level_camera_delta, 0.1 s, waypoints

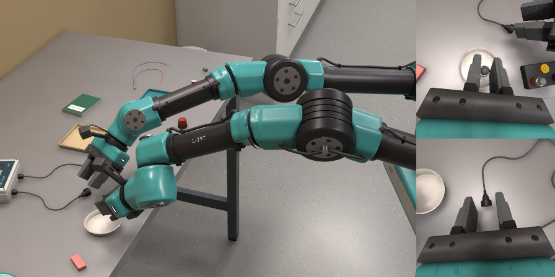R -322 952 1197, -60 64 -48, -70 -12 71, 33. L -262 930 1073, -68 59 42, 53 0 85, 17. Camera 1000, -2 57 82, 100 3 0

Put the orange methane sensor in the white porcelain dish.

R516453510511508486500 L500500500499500501483
